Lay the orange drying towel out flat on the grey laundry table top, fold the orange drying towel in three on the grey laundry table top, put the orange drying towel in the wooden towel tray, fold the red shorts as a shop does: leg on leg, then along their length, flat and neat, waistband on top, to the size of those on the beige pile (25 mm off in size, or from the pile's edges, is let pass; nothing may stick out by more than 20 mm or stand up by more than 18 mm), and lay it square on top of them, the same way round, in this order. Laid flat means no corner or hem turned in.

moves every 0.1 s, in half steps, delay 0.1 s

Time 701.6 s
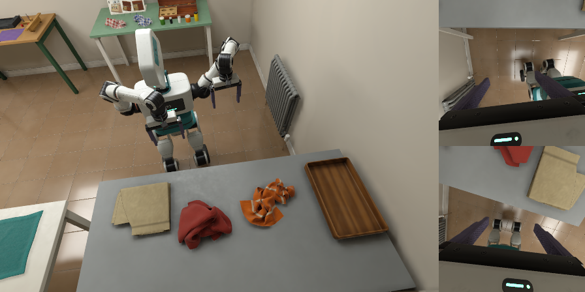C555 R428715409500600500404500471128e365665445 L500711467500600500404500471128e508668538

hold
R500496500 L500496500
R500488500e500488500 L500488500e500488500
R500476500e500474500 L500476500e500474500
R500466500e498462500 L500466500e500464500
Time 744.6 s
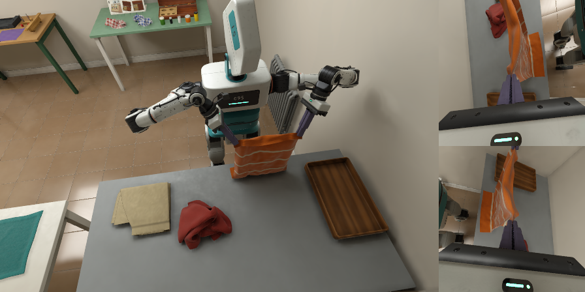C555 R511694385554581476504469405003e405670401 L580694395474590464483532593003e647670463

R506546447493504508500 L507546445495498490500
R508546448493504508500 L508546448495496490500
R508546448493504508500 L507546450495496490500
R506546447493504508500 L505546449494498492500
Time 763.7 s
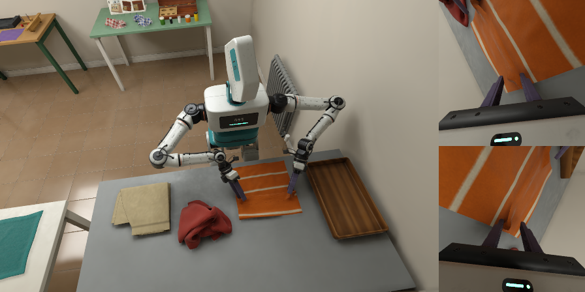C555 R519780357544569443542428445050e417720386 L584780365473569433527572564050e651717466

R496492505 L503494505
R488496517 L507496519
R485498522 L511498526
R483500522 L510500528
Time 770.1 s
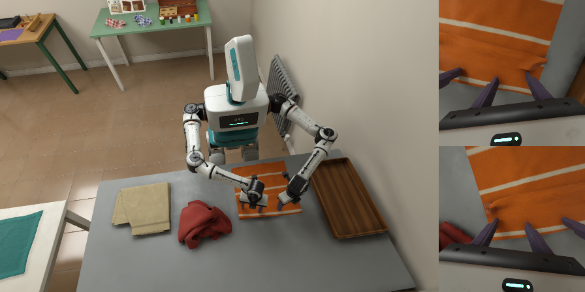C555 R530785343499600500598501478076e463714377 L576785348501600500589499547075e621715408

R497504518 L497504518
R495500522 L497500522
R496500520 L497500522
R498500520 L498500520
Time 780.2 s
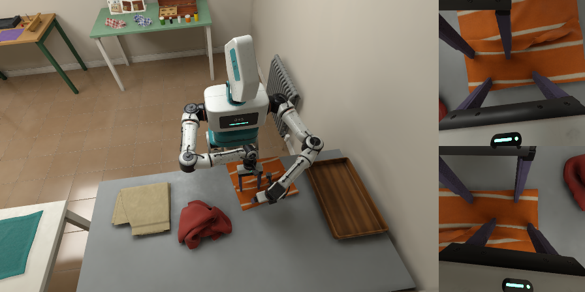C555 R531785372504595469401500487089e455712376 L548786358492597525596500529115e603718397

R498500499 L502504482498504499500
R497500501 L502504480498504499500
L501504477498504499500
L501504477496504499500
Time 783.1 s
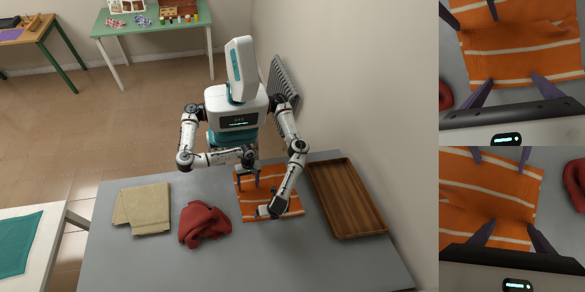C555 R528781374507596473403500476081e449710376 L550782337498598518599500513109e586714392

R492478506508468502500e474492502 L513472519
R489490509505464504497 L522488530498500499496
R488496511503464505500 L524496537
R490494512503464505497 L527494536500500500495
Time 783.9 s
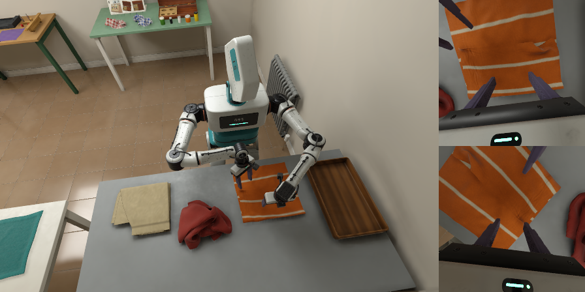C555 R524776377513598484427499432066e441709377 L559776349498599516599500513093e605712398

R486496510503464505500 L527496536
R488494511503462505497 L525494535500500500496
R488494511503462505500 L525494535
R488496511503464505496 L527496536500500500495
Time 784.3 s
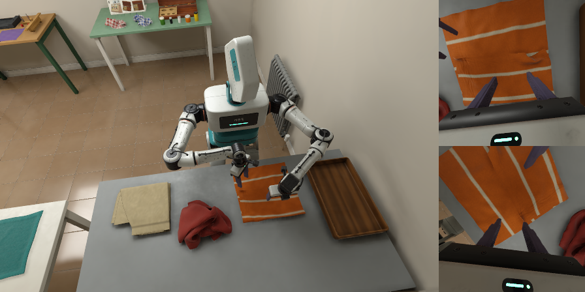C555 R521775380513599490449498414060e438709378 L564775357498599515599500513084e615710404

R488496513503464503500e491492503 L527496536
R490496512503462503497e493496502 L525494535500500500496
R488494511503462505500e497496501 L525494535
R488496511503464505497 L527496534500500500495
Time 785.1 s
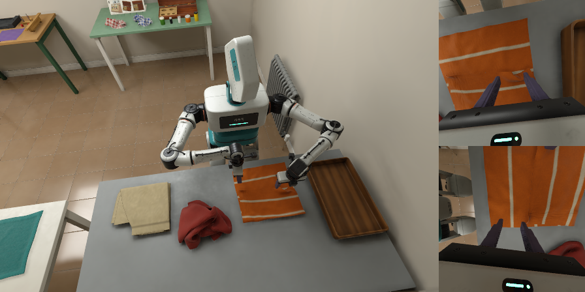C555 R516772385509600500504500400050e435708378 L576772372498599513599500513066e630710416

R497506516497464501500 L507506538
R497506516497462501500 L507504538500500500496
R498504514499462502500 L506504535500500500500
R498504514499464502496 L506504535498498499496
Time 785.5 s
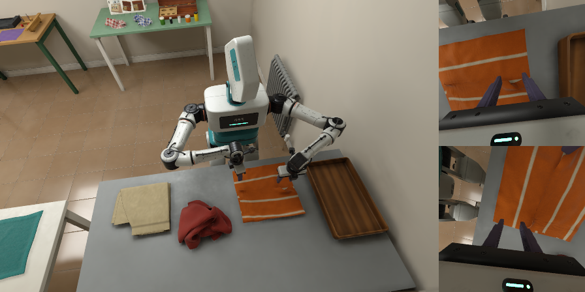C555 R515773388508600502532499405045e436709378 L578773380498599513599500514058e635711422

R498504514497464501500 L507506538
R498504514497464501500 L507504538500500500495e517496526
R498506514497464503500 L506504535500500500500
R497506516499462504495e507492498 L506504535500498500496
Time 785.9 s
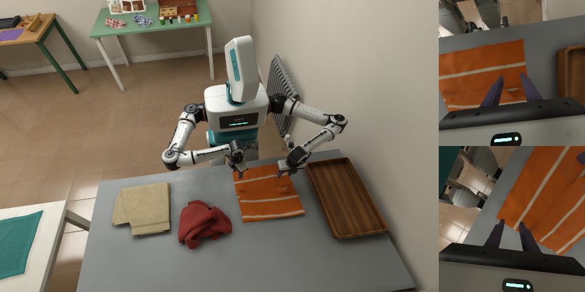C555 R515774391505600502560499420041e437710378 L579774389498599511599500515049e639711429

R497504516499462502500e504494499 L507506538
R498504514497464501500 L507506538500500500496
R498504514497464501500 L505504537
R498504514499464502496 L506504535498498499496
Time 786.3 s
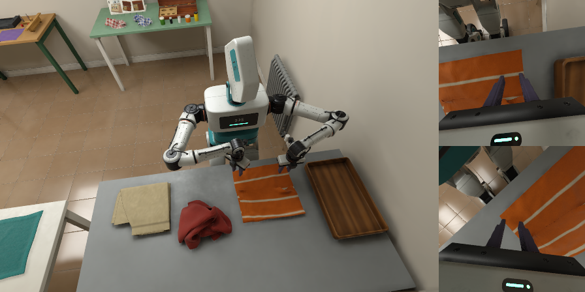C555 R514775394503600502578499437036e438710378 L580775396498599511599500515041e642712434

R498506514499462502500 L507504538
R498506514499462502500 L507504538500500500496
R498504514497464501500 L506504535500500500500
R498504514497464501496 L506506535500498500495
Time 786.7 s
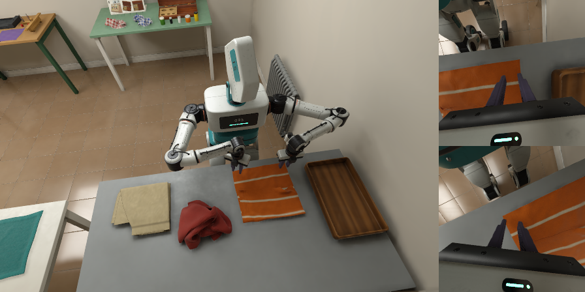C555 R514776397501600502593499462032e440711377 L582776405498600509599500516033e645712440

R497504516497462501500 L507506538
R498506514499464502500 L506506535500500500500
R498512512502466501500 L502512526
R498520512506468502500 L500518515
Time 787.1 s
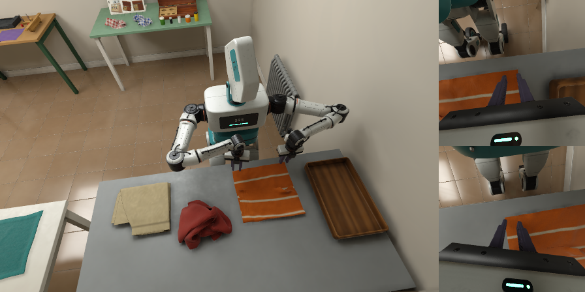C555 R513777401500600500599500489028e442711377 L583777413498600509599500517028e647713447

R498522512508468500500 L498522512
R499520510506470500500 L499522510e501498504
R498512506503482499500 L500512506
R499506502
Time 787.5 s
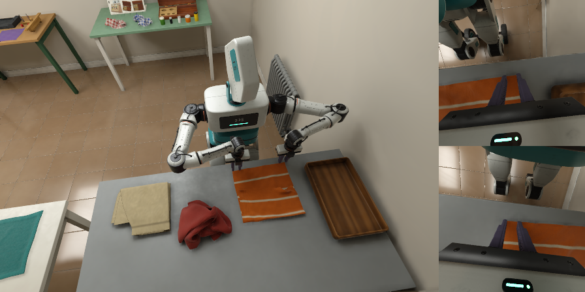C555 R513782403499600505599500515028e442715377 L583782416498600509599500517028e648714449

hold
L500500500
L500502500
R501504498 L498506499
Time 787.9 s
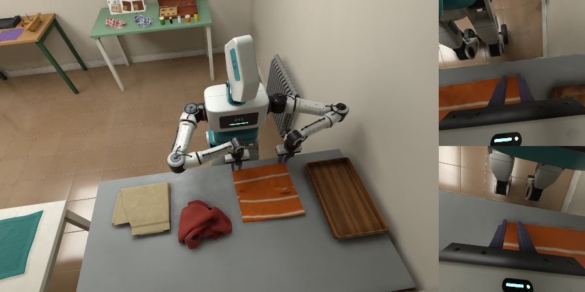C555 R513782403499600505599500516028e441715377 L583782416498600509599500517028e648714449

R501512496 L497512497
R502516494 L497514495
R504516495 L497514495
R504514495 L497514497498500499500
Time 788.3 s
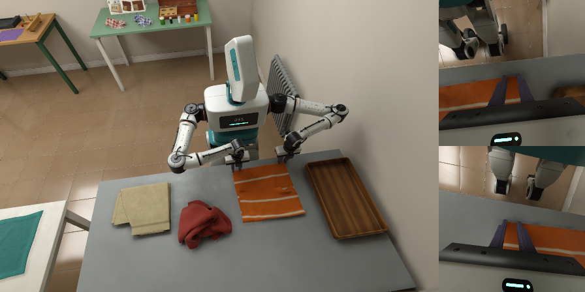C555 R513785402499600505599500516028e441716377 L582785415498600509599500517028e648714448

R504512495 L499514497
R501508496 L499508497
R500504500499500502492 L501504498500500500493
R502504501 L498504499
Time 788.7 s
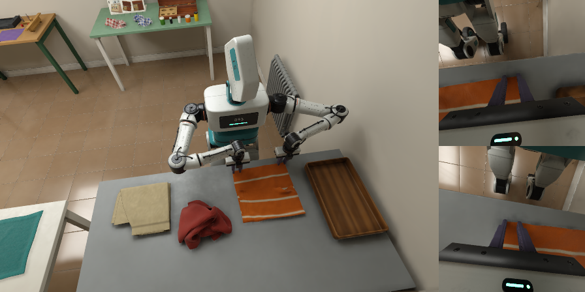C555 R513787402499600505599500516028e442717377 L582787415499600508599500517027e647715447

R504504499500500500490 L496504499500500500490
R504504499 L494504498
R506504500 L494504500502500501490
R506504502502500501490 L496504501502500501491
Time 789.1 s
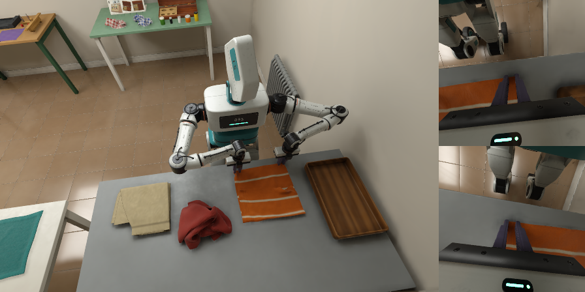C555 R514787402499600505599500516019e443717377 L581787414499600508599500517018e647715446

R506504502 L496504501
R504504501500500500497 L496504501500500500497
R504504499 L494504500
R504504499 L494504500502500501495
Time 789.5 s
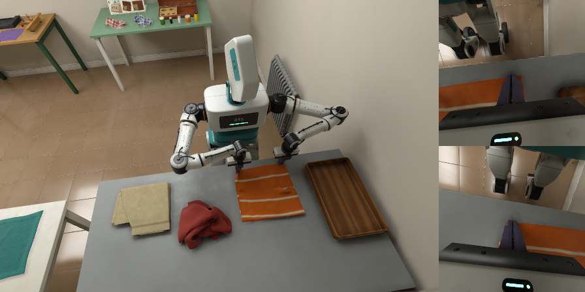C555 R515787402499600505599500516003e444718377 L580787414499600508599500517003e647715445

R506504502
R504504501 L498504499
hold
hold
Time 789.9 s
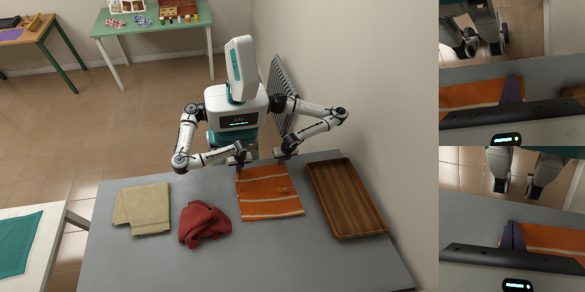C555 R516787402499600505599500516003e445718377 L579787414499600509599500517000e646716444

L498492499
L500484500500500500513
L501486498
L503494499500500500525
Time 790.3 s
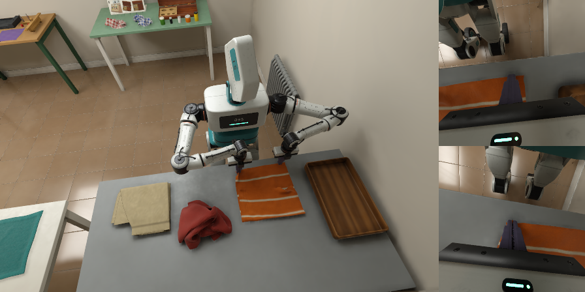C555 R516787402499600505599500516003e445718377 L579785414499600509599500517000e646715444

L503500497
L503500497500498500538
L503500499
L503502499500500500500
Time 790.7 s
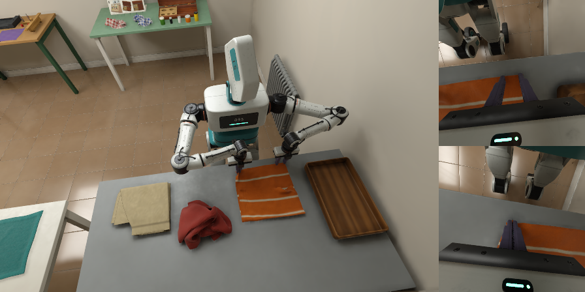C555 R516787402499600505599500516003e445718377 L580784414499600509598500517038e647715444

L503508499
L501512498
L500514500
L500512500
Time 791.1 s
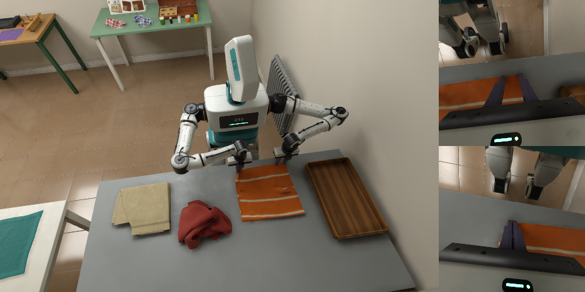C555 R516787402499600505599500516003e445718377 L580786414499600509599500517038e647716444

L500508500
L500506500500500500492
L498506499
L496506499502500501490
hold
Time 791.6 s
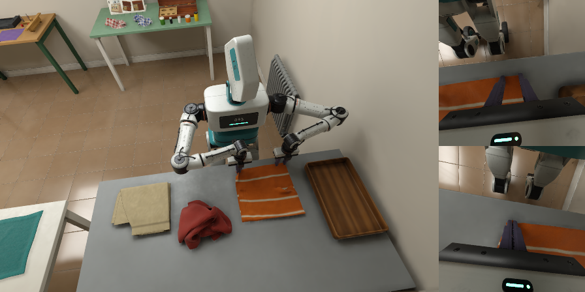C555 R516787402499600505599500516003e445718377 L580787414499600508599500517038e647716444

L497506501500500500490
L496506501500500500490
L496506501502500501497
L496506501
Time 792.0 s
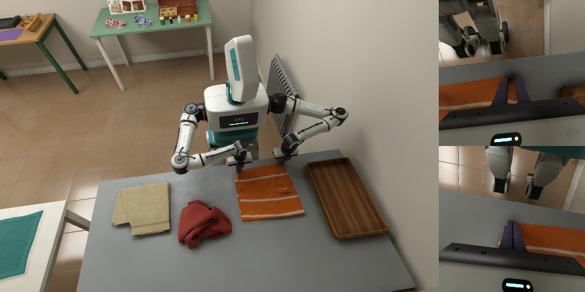C555 R516787402499600505599500516003e445718377 L579787413499600508599500517018e646716443

L496506501500500500494
L494506500
L496506501502500501497
L496506501
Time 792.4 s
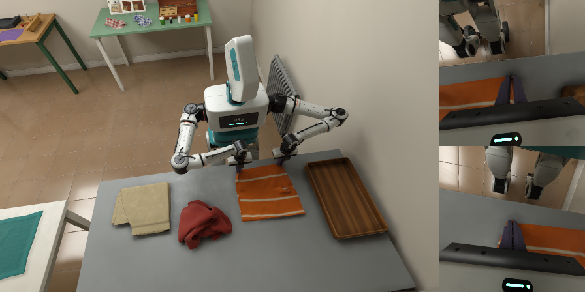C555 R516787402499600505599500516003e445718377 L578787413499600508598500517009e646716442

L496506501
L496506501
L496506501
L496506501500500500495
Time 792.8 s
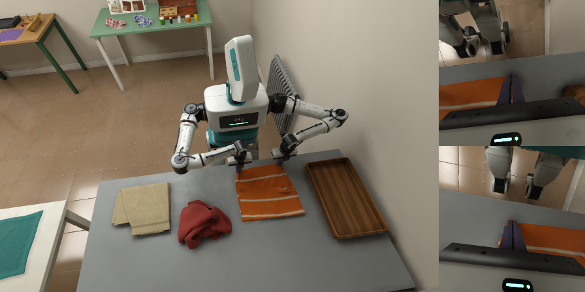C555 R516787402499600505599500516003e445718377 L578787413499600508598500517004e645716441

hold
hold
hold
R500490500501506490500 L500492500498496512500
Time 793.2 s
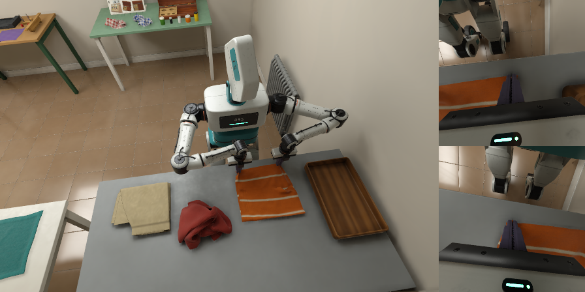C555 R516787402499600505599500516003e445718377 L577787413499600508598500518003e645716441

R501478498503510478500 L500478500497490522500
R501472496504512474500 L499472497496488526500
R499474496504514474500 L499472496496488526500
R500476494504514474500 L502474494496486526500
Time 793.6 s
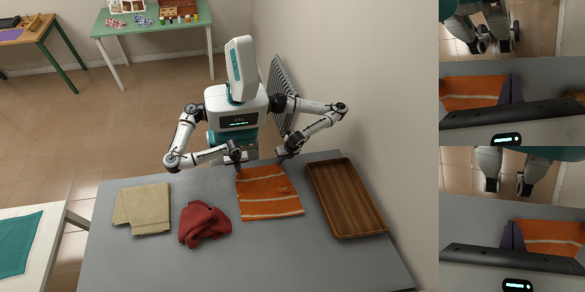C555 R516782401517598506598482507003e432719379 L577781412480598504595518525003e650715456

R502476492506512475500e434504523 L502474492496486526500
R503476490506512475500 L501476490498488527500
R502478488506514475500 L502478488499488525500
R502480488510516476500 L502478486501482523500
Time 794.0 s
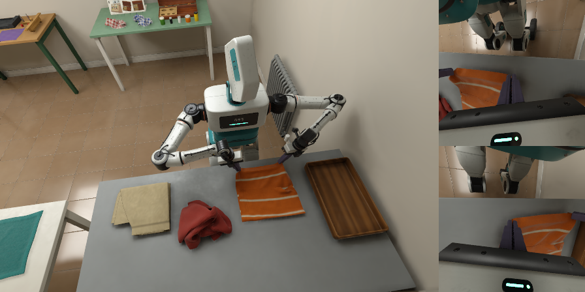C555 R517777400535594507594465498003e421720383 L578777411463593500588534533003e651714467

R502480486511520478500 L503476484503478524500
R503480484514526481500 L503478482507474523500
R503480482516528482500 L503480482510472522500
R502480480518528483500 L502480480512470521500
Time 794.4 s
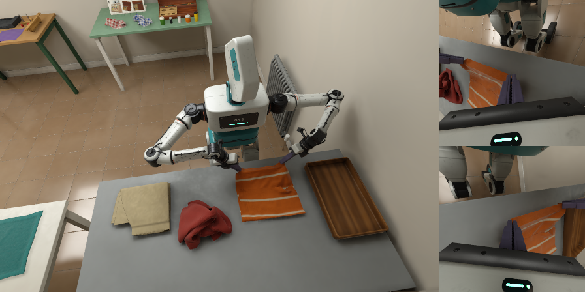C555 R517772396550586508585452479003e410723390 L578772407448585495573547549003e650714475

R502482480520528483500 L505482478515470519500
R503484478522528484500 L505482477517472520500
R503484478524528484500 L505484477516474522500
R503484476524526482500 L506484475518474522500
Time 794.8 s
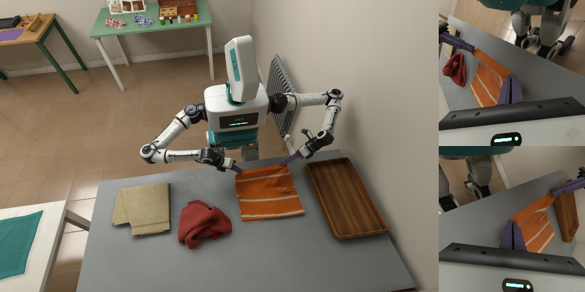C555 R518768391564576509569447451003e401726397 L579767402435575492550551570003e650714477

R503486476524524482500 L506484473521476521500
R502486473524524489500 L505486472522476515500
R503486471525524495500 L505486472522476511500
R505488472526522498500 L506486473522476509500
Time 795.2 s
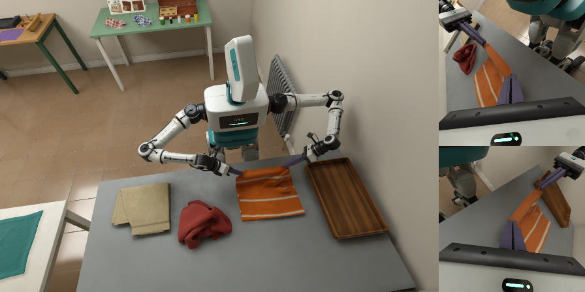C555 R519764385573568510553453430003e398727401 L580763395427568491529543585003e651714474

R505490472526522498500 L507488471523478507500
R503490470526522498500 L506490468523478507500
R503490470525522500500e504492493 L506490466524478510500
R503492470525522500500 L506492466524478510500
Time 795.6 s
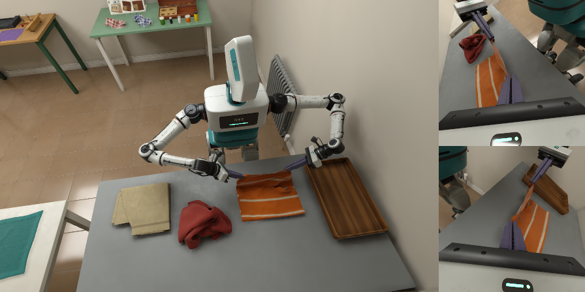C555 R520762379576564511540468414003e400727399 L581761389424564490512528595003e651715468

R506492468526522498500 L508494467525478508500
R506494468526522498500 L506494466525478508500
R504494468526520498500 L506494466525480508500e499496470
R504496468526520498500 L506496466524480510500e498496472
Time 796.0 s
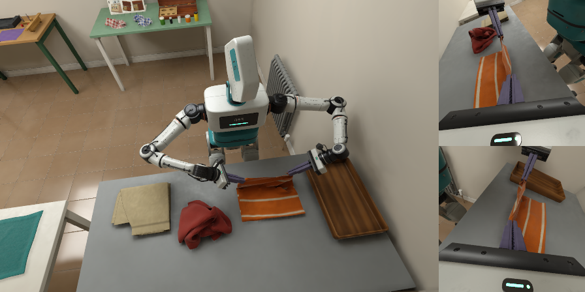C555 R521761372579561511524486404003e401727398 L582760381421561490495509599003e650715462

R504498468526520498500 L506496466525480508500e499498470
R506500468525520500500 L506498466523480505500
R504498468524518503500 L506498466525482501500
R504498468523518505500 L506500466525482501500
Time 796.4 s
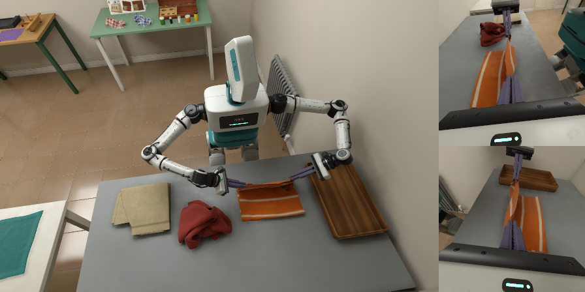C555 R522760366580558511511503401003e403728396 L583759375420559490482493598003e650715457

R504502468523518505500 L507502464523482501500
R504504468523518505500 L506504466523482501500
R506504468523518505500 L506504466523482501500
R505504470523520505500 L506504466525480501500
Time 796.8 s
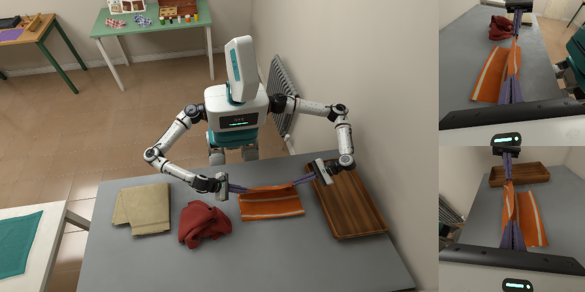C555 R524761359580559511498522402003e407728393 L585760367420560490470475592003e648715449

R503506470523520505500 L506506468525480501500
R503506470523518505500 L505508470523482501500
R505508470523518505500e519490485 L505508470523482501500
R505510472523518505500 L507510471523482501500
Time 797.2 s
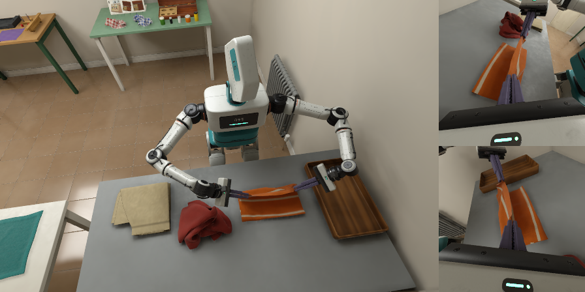C555 R525762352579560511483539409003e411727390 L586761360421560490458458580003e646715443

R505510472522520505500 L507510471523482499500
R504512474522520509500e507500498 L505512472524480497500e488490471
R502512473521520513500e521486486 L505512472525480495500
R503512476521518513500e527480481 L504514474523480493500
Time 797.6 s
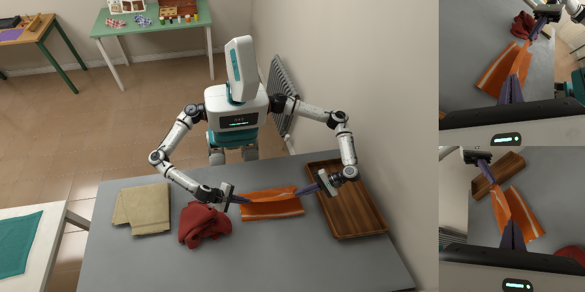C555 R526764346577563510468552421003e415726387 L587763354423563490447445564003e643714436

R505512477521520513500 L505516477524480491500
R503514478521520513500 L505516477523480493500
R502516480521520513500 L505516478521480492500
R502518480519522514500 L504518480521478492500
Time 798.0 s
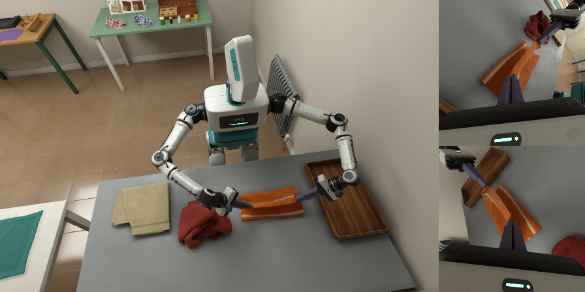C555 R526768341571569510449561439003e422722383 L588767348429570491434438542003e640713429

R503518482519522514500 L504520480521478492500
R503518484517520514500 L503520482519480491500
R503520484515520513500 L503520484518480491500
R502520486513518512500 L502520486516482490500
